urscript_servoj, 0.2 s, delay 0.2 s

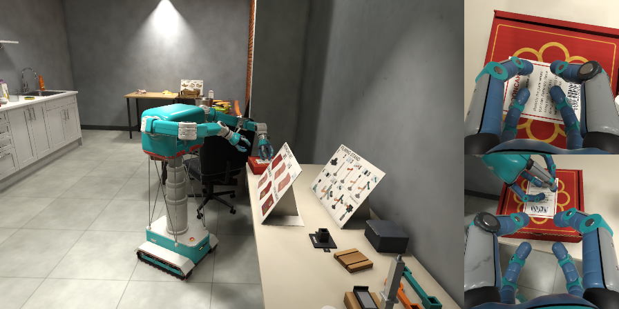R joints 93 33 -81 106 -139 52 28, 513 79 163, 61 55 -57, 16 -79 -60, 41, tips 0 -27 123, 26 0 123, 0 27 123, -27 0 123. L joints 63 48 -49 85 -107 59 -45, 626 169 83, 46 -44 -77, -10 -89 45, 38, tips 0 22 123, 22 0 123, 0 -30 125, -23 0 123. Torso joints 385. Base. Camera 1246 -1497 700, -44 84 -32, 88 48 3
servoj([1.6288, 0.5794, -1.4095, 1.8526, -2.4252, 0.9058, 0.4884]) # right
rq_move(173) # right
set_thumb([0.000, -0.027, 0.123]) # right
set_index([0.026, 0.000, 0.123]) # right
set_middle([0.000, 0.027, 0.123]) # right
set_ring([-0.027, 0.000, 0.123]) # right
servoj([1.0980, 0.8292, -0.8584, 1.4906, -1.8600, 1.0244, -0.7802]) # left
rq_move(178) # left
set_thumb([0.000, 0.022, 0.123]) # left
set_index([0.022, 0.000, 0.123]) # left
set_middle([0.000, -0.030, 0.125]) # left
set_ring([-0.023, 0.000, 0.123]) # left
set_torso([0.385])
set_base([0.000, 0.000, 0.0000])

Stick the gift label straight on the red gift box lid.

servoj([1.6430, 0.6234, -1.3925, 1.9190, -2.4009, 0.9329, 0.4958]) # right
rq_move(172) # right
servoj([1.0731, 0.8256, -0.8705, 1.5169, -1.8894, 1.0047, -0.7543]) # left
rq_move(192) # left
set_middle([0.000, -0.022, 0.123]) # left
set_ring([-0.022, 0.000, 0.123]) # left
set_torso([0.388])
